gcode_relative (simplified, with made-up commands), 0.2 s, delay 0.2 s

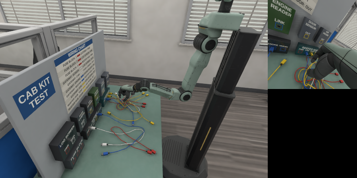R 595 193 105, 32 7 -95, 90 -32 28, 16, tips 19 31 149, 20 81 150, 8 53 89, -13 48 79. Base. Camera 145 1074 816, 31 -79 -53, -92 -39 4

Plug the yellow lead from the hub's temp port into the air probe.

G91 G1 X-2.1 Y7.1 Z0.4 A-4.1 B0.3 C7.1 S16.2
